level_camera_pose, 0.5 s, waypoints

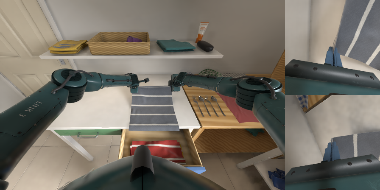R 221 475 614, 0 75 67, 1 67 -75, 2. L -56 475 597, -1 74 67, 2 67 -74, 2. Base. Head 0 43. Camera 1404, 0 68 73, 100 0 0
R555619403500575567501567425002 L486619399499574567502567426002 B500500500 E500500

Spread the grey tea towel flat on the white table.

R555619393500574568501568426000 L486621392499573568503568427000 E501499
